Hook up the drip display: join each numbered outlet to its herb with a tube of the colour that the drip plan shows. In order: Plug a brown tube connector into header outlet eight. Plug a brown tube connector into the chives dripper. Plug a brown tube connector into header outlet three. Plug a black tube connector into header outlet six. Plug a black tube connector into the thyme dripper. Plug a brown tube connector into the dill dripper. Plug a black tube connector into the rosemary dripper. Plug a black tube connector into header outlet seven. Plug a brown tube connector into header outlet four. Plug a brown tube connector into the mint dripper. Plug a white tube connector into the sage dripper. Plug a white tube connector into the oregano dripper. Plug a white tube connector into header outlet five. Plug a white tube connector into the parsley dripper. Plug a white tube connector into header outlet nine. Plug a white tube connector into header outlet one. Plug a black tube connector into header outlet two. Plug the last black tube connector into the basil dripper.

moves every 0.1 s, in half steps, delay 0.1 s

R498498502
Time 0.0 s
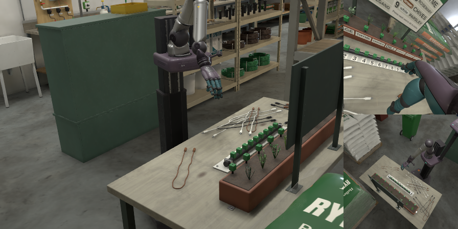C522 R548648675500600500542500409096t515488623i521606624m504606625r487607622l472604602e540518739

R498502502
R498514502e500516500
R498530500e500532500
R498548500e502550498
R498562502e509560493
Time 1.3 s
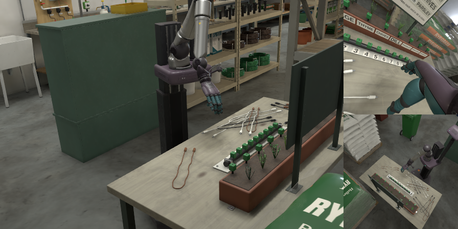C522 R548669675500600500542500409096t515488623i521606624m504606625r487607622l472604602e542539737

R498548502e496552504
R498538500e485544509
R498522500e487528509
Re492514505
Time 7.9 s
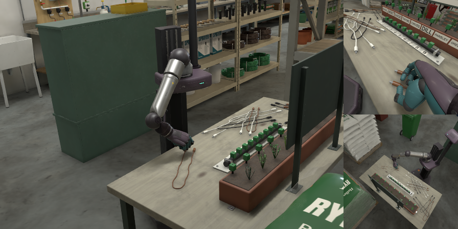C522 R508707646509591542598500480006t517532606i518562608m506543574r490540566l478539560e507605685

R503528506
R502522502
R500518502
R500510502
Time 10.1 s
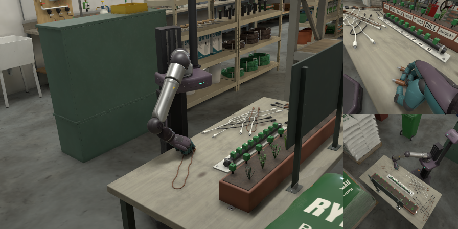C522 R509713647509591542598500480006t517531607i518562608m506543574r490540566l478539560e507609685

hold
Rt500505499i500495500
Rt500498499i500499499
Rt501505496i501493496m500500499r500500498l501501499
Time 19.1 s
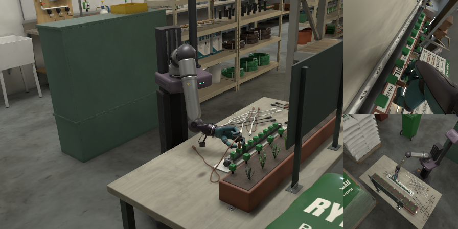C522 R572695619549525416586500550010t517529607i518565607m506544569r490541560l478540555e515600687

R486496521i500499500r500500502l500500502
R479492534r500500502
R474486544r500500502
R472466550r500500502l501500501e477454514
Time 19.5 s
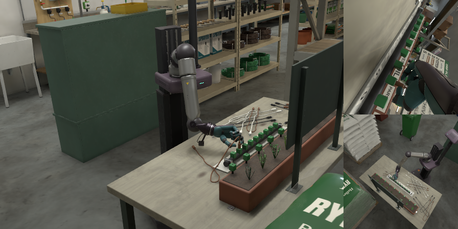C522 R571694621549525416586500550009t518530607i518564608m506543574r490541564l478539558e514599687

R472444550
R474424544
R479420536
R486442523
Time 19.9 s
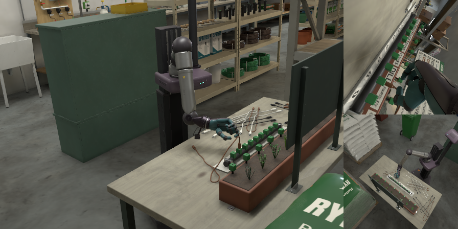C522 R566685630549525416587500550008t518530607i518564608m506543574r490541566l479539559e511586692

R493468511
R498488504
hold
hold
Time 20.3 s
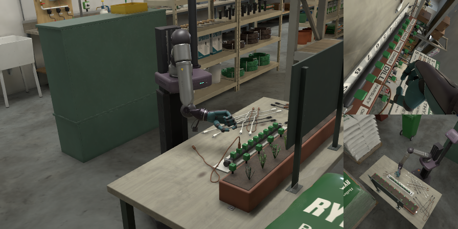C522 R565680632549525416586500550008t518530607i518564608m506543574r490541566l479539559e510582694

hold
R479498506510502505500t500502499i500498499
R461498509519504512500t500504498i501496498m500500498r500500498l500500499
R451496510531504519500t500501500i500499500m500500501r500500501l500499500
R453496508536506521500t500502499i500498499m500500499r500500499l500500499
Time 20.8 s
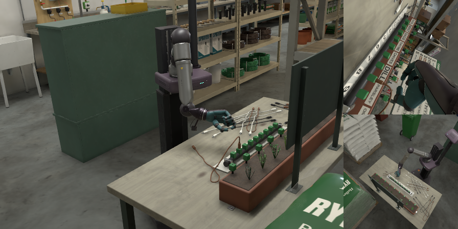C522 R561680633547532417587500549005t518533605i518562607m506543573r490541565l479539559e510579696

R459496507540506523500t500499501i500501501m500500501r500500501l500500501
R463498505542508524500m500500501
R465498505544508524500
R465498505544508524500
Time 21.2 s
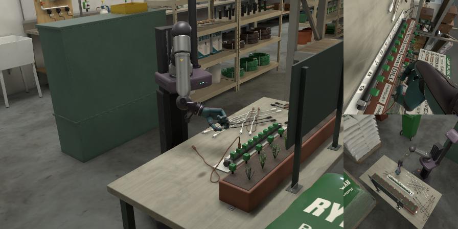C522 R555681634540552424588500547005t518532606i518562607m506543574r490540565l479539559e512573700

R465496505544508522500
R465498505544508522500
R465498505544506522500
R463498505544506522500
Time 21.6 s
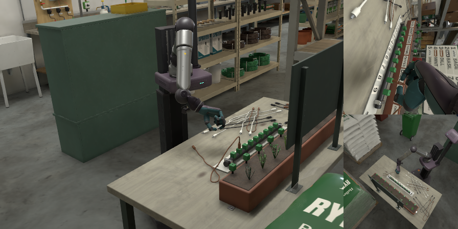C522 R549681635530573439590500543006t518532606i518562608m506543574r490541566l479539560e516570703

R463498505544508522500
R463500505544508522500
R465500507545508520500
R465500507547508520500
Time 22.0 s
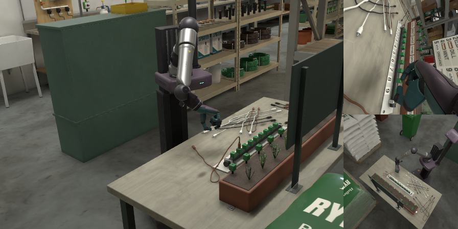C522 R543682636518589458592500540006t518532606i518562608m506543574r490541566l479539560e521570703

R465500507547508520500
R463500505547506520500
R465500505545506518500
R463500505545506518500
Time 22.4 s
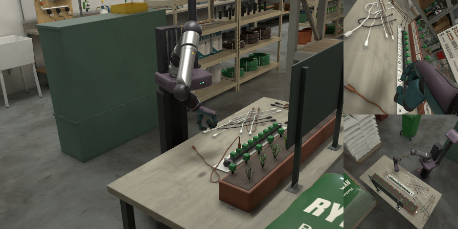C522 R537682638507598482593500536006t518532606i518562608m506543574r490541566l479539560e525575700

R463500507547508518500
R463500507547508518500
R465502507547508516500
R465504507547506516500
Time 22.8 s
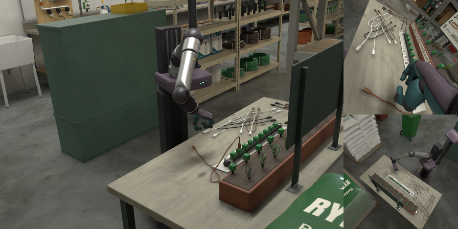C522 R531683640497600508595500533006t518532606i518562608m506543574r490541566l479539560e525584695

R459514509545506516500
R455526508543506514500
R455540508531504511500
R461548509
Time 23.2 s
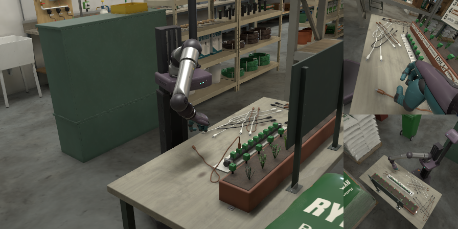C522 R525684642490594533596500529006t518532606i518562608m506543574r490541566l479539560e522596689

R475538508
R486522505
hold
hold
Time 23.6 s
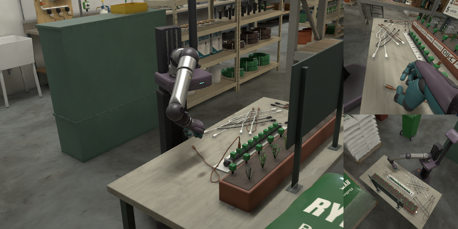C522 R519691643488590541596500528006t518532606i518562608m506543574r490541566l479539560e519604686

hold
R501520514
R502544524
R505566535e504514498
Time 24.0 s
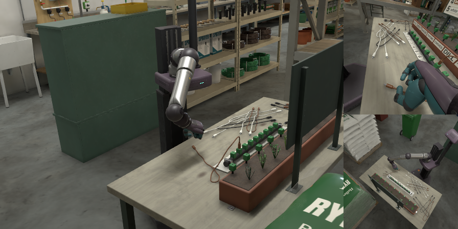C522 R519692644488591541596500528006t518532606i518562608m506543574r490541566l479539560e519605686

R505572539500498498500e502520496
R503568536
R501560532
R502550524
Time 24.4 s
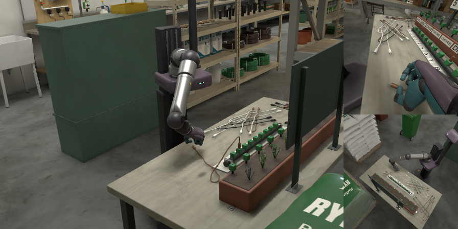C522 R520704649488590541596500529006t518532606i518562608m506543574r490541566l479539560e520607686

R503542516
R501536510
R500530506
R500522502
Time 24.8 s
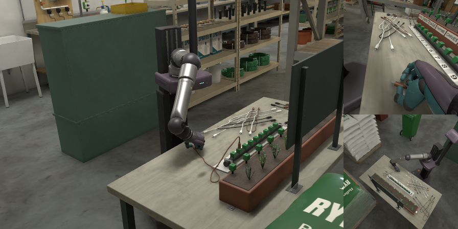C522 R520711652488590541596499529006t518532606i518562608m506543574r490541566l479539560e520611685

R500518502
hold
hold
R500502502
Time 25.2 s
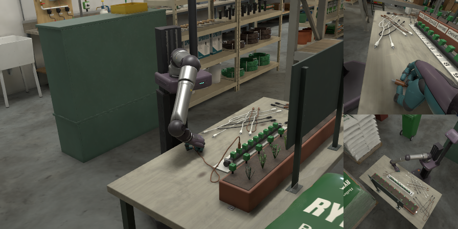C522 R520714652488591541596500529006t518532606i518562608m506543574r490541566l479539560e520613685

hold
Rt499499501
Ri499500501
hold
R500498502
Rt499499501
R498498502
hold
hold
R500498502
hold
R500498502t499499500
Ri500500499
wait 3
Rt501505500i501495500
hold
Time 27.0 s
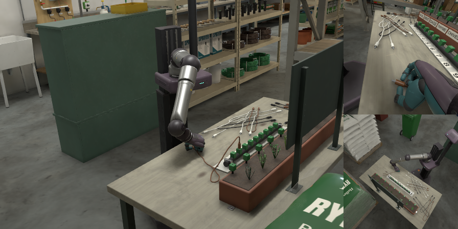C522 R520713652488591541596499529007t517531606i518562607m506543574r490541566l479539560e520613685

hold
Rt500498500i499500500
Rt501504497i501494497m500500498r500500499l500500499
Rt501512493i502488493m500500497r500500497l501500497
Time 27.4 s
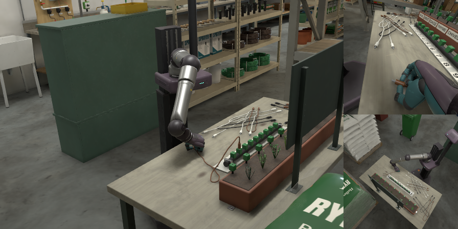C522 R520713652488591541596499529003t517533607i518559608m506543574r490541566l479539560e520613685

Rt502517490i503484490m500500497
Rm500500497r500500497l501501497
Rt502517490i504484490m500500497r500500497l501500497
Rm500500497
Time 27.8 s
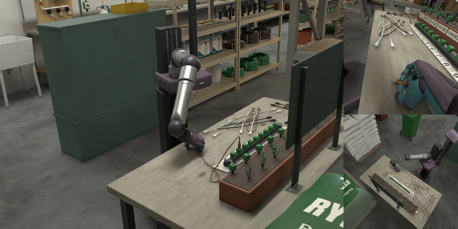C522 R520713652488591541596499529000t518536605i520558607m507543570r490541562l479540556e520613685

Rt502516491i503483490m500500497r500500497l500500498
Rm500500497l500500498
Rm500500497r500501497l500500498
R500490502
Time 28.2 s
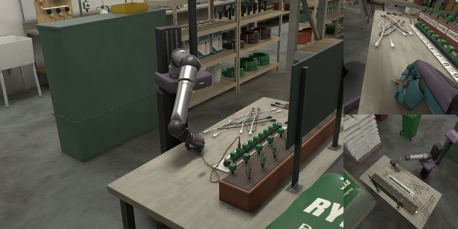C522 R520713652488591541596499529000t518536606i518557608m507543566r490540559l479539553e520613685

R500476502m500501497l500501499
R500452502i504484489r499501498l500501499
R502428502498500500500
R508402503492498499500
